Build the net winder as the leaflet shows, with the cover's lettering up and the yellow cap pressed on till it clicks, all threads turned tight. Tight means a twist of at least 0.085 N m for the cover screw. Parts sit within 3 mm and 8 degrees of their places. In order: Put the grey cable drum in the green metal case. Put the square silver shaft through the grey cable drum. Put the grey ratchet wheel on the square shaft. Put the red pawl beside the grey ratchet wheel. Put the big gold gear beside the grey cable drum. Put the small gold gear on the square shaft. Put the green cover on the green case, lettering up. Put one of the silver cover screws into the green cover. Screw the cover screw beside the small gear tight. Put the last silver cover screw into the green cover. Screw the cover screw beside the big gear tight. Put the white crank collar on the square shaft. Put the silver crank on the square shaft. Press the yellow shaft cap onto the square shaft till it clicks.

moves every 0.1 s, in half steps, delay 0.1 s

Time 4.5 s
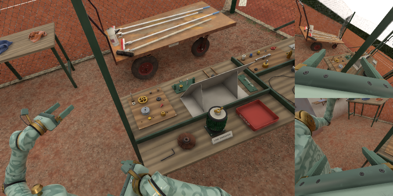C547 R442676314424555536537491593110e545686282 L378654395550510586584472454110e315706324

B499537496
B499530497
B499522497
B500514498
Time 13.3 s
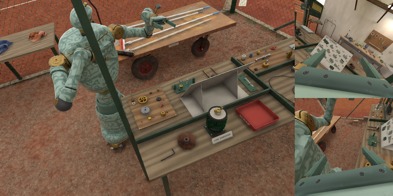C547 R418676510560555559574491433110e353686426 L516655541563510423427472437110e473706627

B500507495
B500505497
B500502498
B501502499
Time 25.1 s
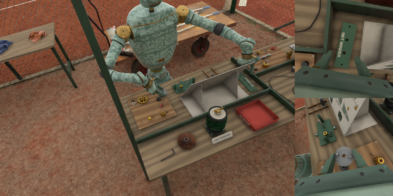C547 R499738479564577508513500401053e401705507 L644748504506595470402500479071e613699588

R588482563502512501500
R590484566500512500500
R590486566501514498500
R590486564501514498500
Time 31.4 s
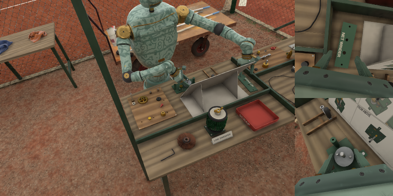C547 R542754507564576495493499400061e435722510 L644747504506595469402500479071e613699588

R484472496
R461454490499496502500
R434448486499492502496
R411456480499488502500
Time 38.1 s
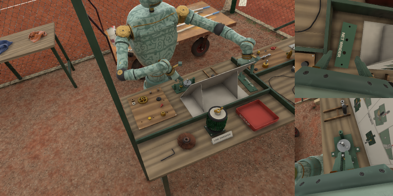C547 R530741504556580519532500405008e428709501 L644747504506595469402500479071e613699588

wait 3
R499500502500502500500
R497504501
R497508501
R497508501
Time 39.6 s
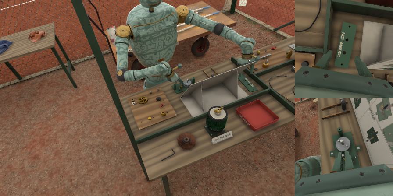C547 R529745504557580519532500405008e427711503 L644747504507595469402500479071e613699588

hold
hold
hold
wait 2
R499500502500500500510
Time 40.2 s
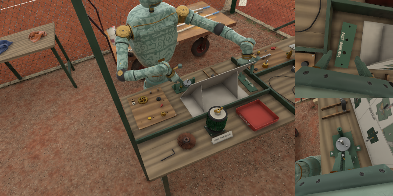C547 R529745504556581519532500405008e428711502 L644747504506595469402500479071e613699588

R499500502500500500506
hold
hold
R498498499
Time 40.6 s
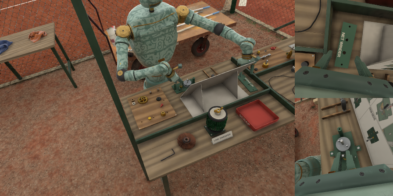C547 R529745504556581519532500405014e428711502 L644747504506595469402500479071e613699588

R498490499
R498478499
R497462501500502500500
R494450498500506500503
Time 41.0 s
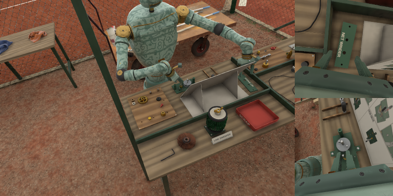C547 R529742504556581519531500405014e428710502 L644747504506595469402500479071e613699588

R480456490501514498500
R465470479501522498508
R452488469500530500500
R446502464500536500508
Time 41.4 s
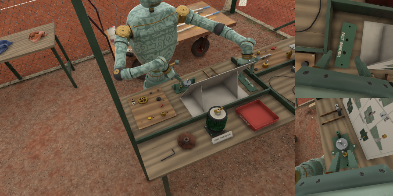C547 R523734500559580510516500401023e420706501 L644747504506595469402500479071e613699588

R441512464501538498500
R441516464499538497508
R441518464498538499500
R442518463500538500508
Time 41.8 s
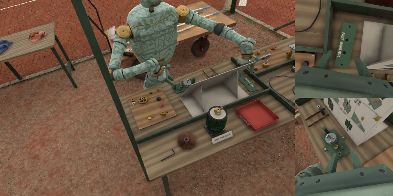C547 R512737493561579495492500400039e410708505 L644747504506595469402500479071e613699588

R442520463501538498500
R441522464501538498505
R441522464498538499500
R443526465498538499500
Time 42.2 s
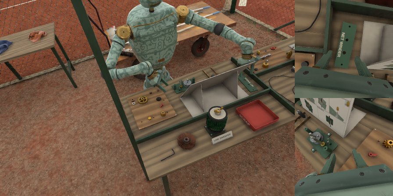C547 R499741485558579478464501407052e399709510 L644747504506595469402500479071e613699588

R445528466500538500500
R450530470500536500500
R462526477500528500500
R475522487500520500500
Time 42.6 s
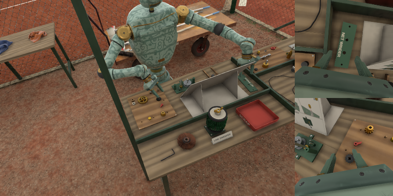C547 R488747479550579464441501419052e391710516 L644747504506595469402500479071e613699588

R487512495
R496504500500504500500
hold
hold
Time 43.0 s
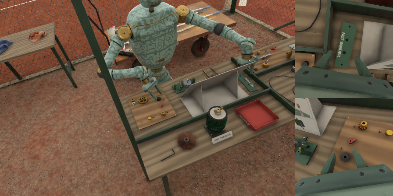C547 R485750478548579461435501424052e390711518 L644747504506595469402500479071e613699588

hold
R501510498498498499500
R501522498497498501500
R500530500
R500530500500500500497
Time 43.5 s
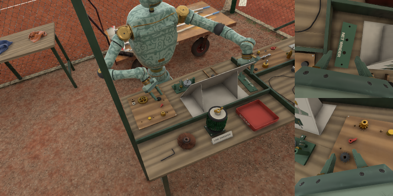C547 R486753477548578460436500423052e390712519 L644747504507595469402500479071e613699588

R500520500
R500510500
R500504500
hold
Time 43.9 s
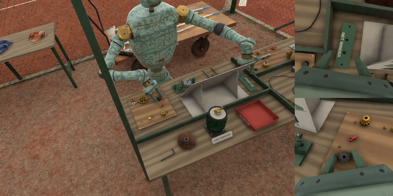C547 R486757477548578460436500423049e390714520 L644747504506595469402500479071e613699588

hold
R499498502500500500478
hold
hold
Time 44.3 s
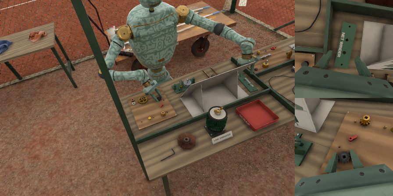C547 R486757477548578460436500423037e390714520 L644747504506595469402500479071e613699588

hold
R500498500
R500488500
R503476503500496500500
R513464510500488500500
R523456516500480500500
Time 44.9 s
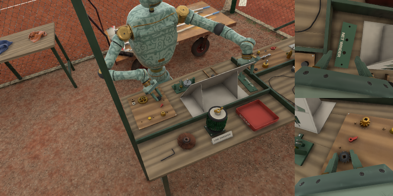C547 R486754477548578461438500422037e391712518 L644747504506595469402500479071e613699588

R537454524500470500500
R548458531500464500500
R555464534500462500500
R556468537500462500500
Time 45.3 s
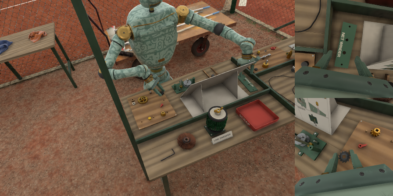C547 R495745483556579473457500410037e396710513 L644747504507595470402500479071e613699588

R556470537500462500500
R556470537500462500500
R556472537500462500500
R555472538500462500500
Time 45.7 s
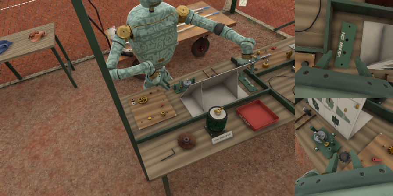C547 R507739490561579489483499401037e405708507 L644747504507595470402500479071e613699588

R555474538500462500500
R555476538500462500500
R555480538500462500500
R554484536501462498500
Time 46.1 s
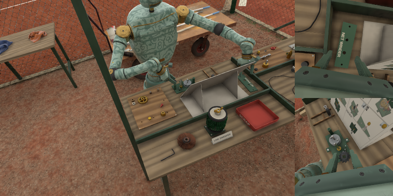C547 R518734497561579505508500400037e414706502 L644747504507595470402500479071e613699588

R547492533501466498500
R537502526500474500500
R522508516500484500500
R510508506
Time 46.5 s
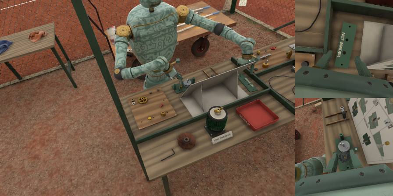C547 R528733503558579520532500405037e426705499 L644748504507595470402500479071e613699588

R501506503498498499500
hold
hold
hold
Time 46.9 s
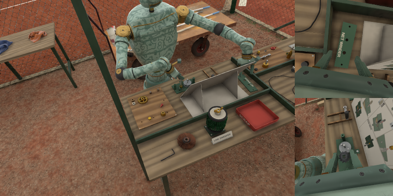C547 R530734504558579521535499406037e427705500 L644747504506595469402500479071e613699588

hold
R500500500
R500504500502502501500
R500508500
R500510500501502498500
R500510500
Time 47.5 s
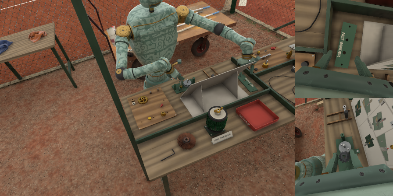C547 R530736504558579521534500406037e427706500 L644747504506595469402500479071e613699588

R497510501
R499510502
R499510502
R500510500
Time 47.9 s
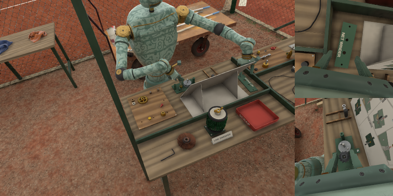C547 R530738504559578521534500406037e427707501 L644747504506595469402500479071e613699588

R500510500
R499510502
R499510502
R500512500
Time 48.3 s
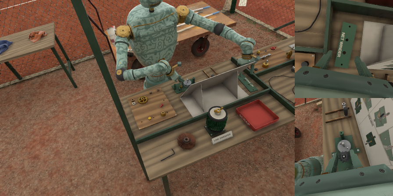C547 R530740504559578521534500406037e427708501 L644747504506595469402500479071e613699588

R500512500
R499510502
R497510501
R497510501
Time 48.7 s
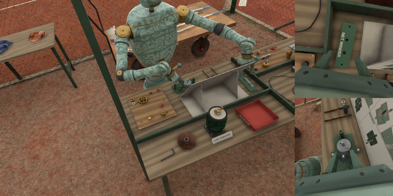C547 R530743504559578521534500406037e427710502 L644747504506595469402500479071e613699588

R500510500
R500510500
R499512502
R499512502
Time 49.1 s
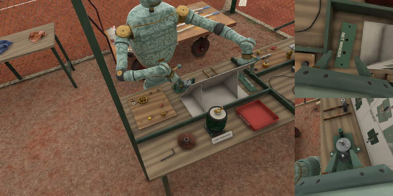C547 R530746504559578521534500406037e426711503 L644748504506595469402500479071e613699588

R499510502
R500510500
R500510500
R500510500
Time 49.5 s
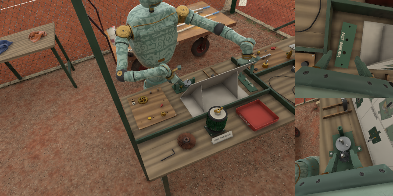C547 R530748504558578521534500406037e426712503 L644747504506595469402500479071e613699588

R499510502
R499510502
R500510500
R498510499
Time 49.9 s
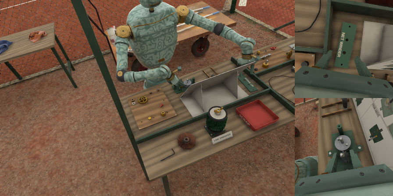C547 R530751504559578521534500406037e426713504 L644747504506595469402500479071e613699588

R497510501
R499510502
R500510500
R500508500
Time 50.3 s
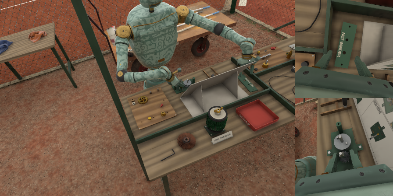C547 R530753504558578521534500406037e426714504 L644747504506595469402500479071e613699588

hold
hold
R499500502500500500510
R499500502500500500507
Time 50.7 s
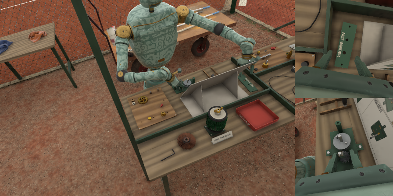C547 R530754504559578521534500406041e426714505 L644747504506595469402500479071e613699588

R500498500
R500490500
R499478502
R497460501
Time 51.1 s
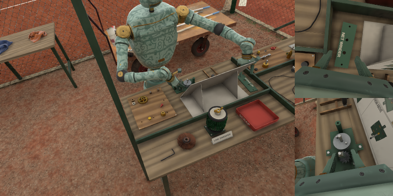C547 R530753504559578521534500406044e426714504 L644747504506595469402500479071e613699588

R498446499e503482488
R500440500501502503500
R498442499501504503500
R492452492503512503500
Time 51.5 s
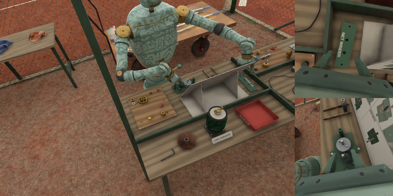C547 R530742504558579521533501406044e427709501 L644747504506595469402500479071e613699588

R486470486506524507500
R481484479510530508500
R479494474509534510497
R477500473509536510497
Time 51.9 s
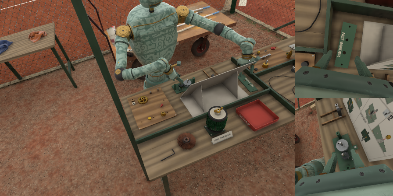C547 R526736500557581514516506401044e424706500 L644747504506595469402500479071e613699588

R477502473511536511500
R475504472511536511500
R474506474508536512500
R474506474508536512500
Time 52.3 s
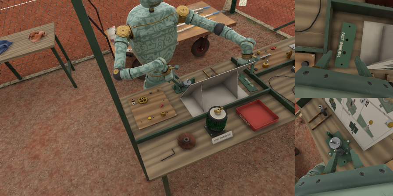C547 R522737495554584507492513401041e422706500 L644747504506595469402500479071e613699588

R476506475509536510496
R474506474509536510500
R473508476511536511500
R476508475511536511500
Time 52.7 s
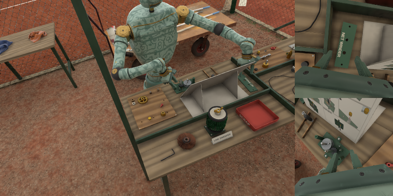C547 R516738489547588498461518410037e420704500 L644747504506595469402500479071e613699588

R476508475508536512497
R475508477508536512500
R473506476509536510500
R474506474509536510500
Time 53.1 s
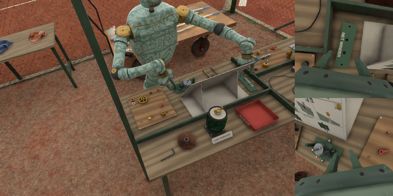C547 R511740484539592493440520423034e420703500 L644747504506595469402500479071e613699588

R473508476511536511497
R475510477510536513500e506500500
R475510477508536512500e505496498
R474510478509536510500e502490494
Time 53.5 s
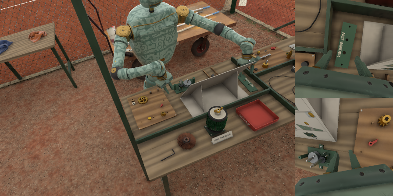C547 R505742478528595491418519446031e420702499 L644747504506595469402500479071e613699588

R474510478509536510497e501484492
R475510477509536510500e503480493
R474510478511536511500e504476491
R474510480511536511500e506480492
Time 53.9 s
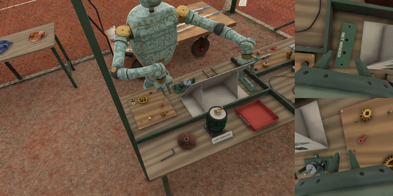C547 R500744474520598490407516468028e420700498 L644747504507595469402500479071e613699588

R474512478508536512500
R476512479508534512500
R477514482511534511500
R477514482509536510500e510488496
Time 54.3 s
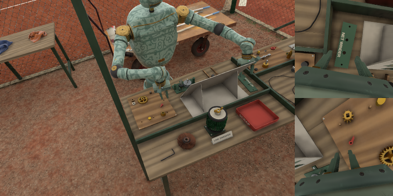C547 R494748469508600494400508498028e423697497 L644747504506595469402500479071e613699588

R478516484509534510500e509486495
R483514489507528509500
R490512494504520506500
R495506496501510503500
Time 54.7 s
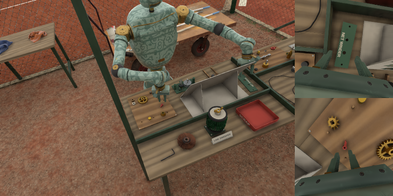C547 R490751466501600499402501519028e424695496 L644748504506595469402500479071e613699588

hold
R499498502500500500500
hold
hold
hold
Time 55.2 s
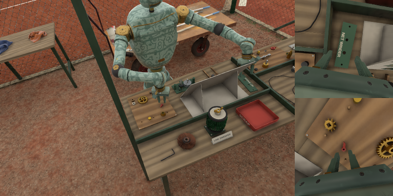C547 R490751465500600500403500523028e425695496 L644747504506595469402500479071e613699588

R498508499
R498518499500498500500
R498524499
R498524499500498500497
R497518501
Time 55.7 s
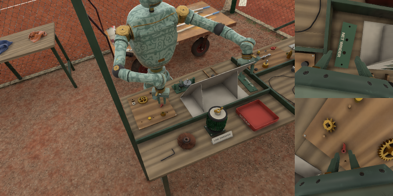C547 R490755465500600500403500522028e425698497 L644747504506595469402500479071e613699588

R499508502
hold
R500500500
R500500500500500500482
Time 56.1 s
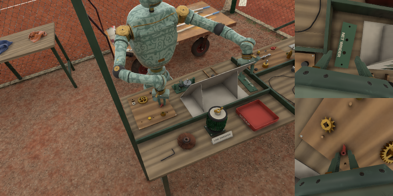C547 R490757465500600500402500522025e425698497 L644747504506595469402500479071e613699588

hold
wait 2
R499496502
R499486502
R499474502500498500500
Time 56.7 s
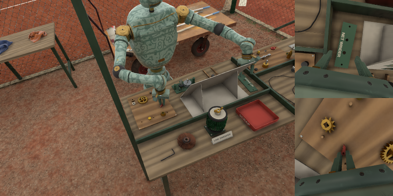C547 R490757465500600500402500522013e425698497 L644748504506595470402500479071e613699588

R504466506500488500500
R512466512500476500500
R518472519500470500500
R521476522500466500500
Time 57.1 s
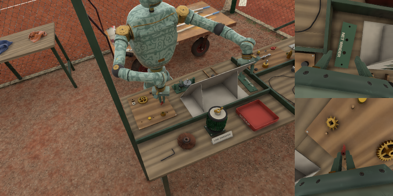C547 R491750466500600500401500510013e426694495 L644747504507595469402500479071e613699588

R523480523500466500500
R525482523500466500500
R524486525500466500500
R526486526500466500500
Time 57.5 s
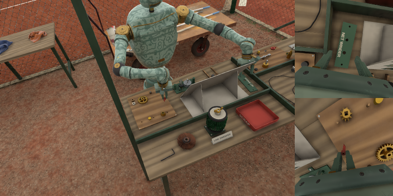C547 R496747471500600500401500485013e429691494 L644747504507595470402500479071e613699588

R527488524500464500500
R527490524500464500500
R526492526501466498500
R524496525500468500500
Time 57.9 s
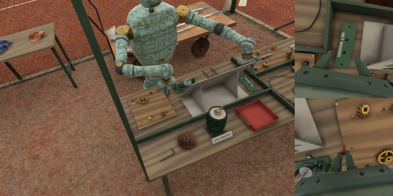C547 R502744476500600500408500460013e433689494 L644747504506595470402500479071e613699588

R520500519500472500500
R514504512500474500500
R508504508500458500500
R502502505500438500500
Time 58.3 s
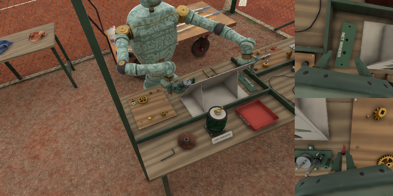C547 R506745480499600500419500441013e436687494 L644748504506595469402500479071e613699588

R499498502501426498500e499490497
R500498500501426498500
R500500500498426499500
R499498502498430499500
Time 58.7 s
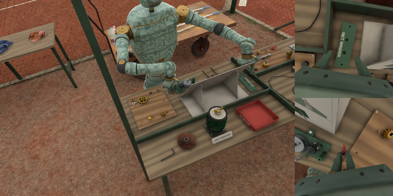C547 R506745480500600500460500408013e436685493 L644747504506595469402500479071e613699588

R502492505500450500500
R507486509500470500500
R515482515500474500500
R521480522500468500500
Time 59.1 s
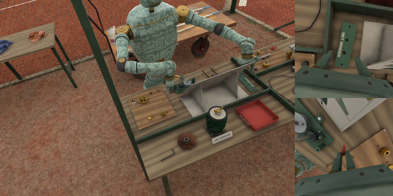C547 R507744481500600500491500400013e436682493 L644747504507595469402500479071e613699588

R526482526500466500500
R530484528500466500500
R531490530500466500500
R531496530500464500500
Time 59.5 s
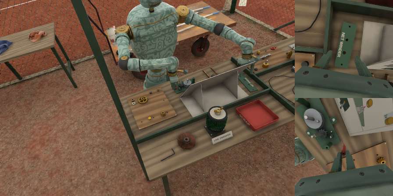C547 R514740486500600500519500402013e443678493 L644747504507595470402500479071e613699588

R530502528500464500500
R530508528500464500500
R526516526500466500500
R521524522500466500500
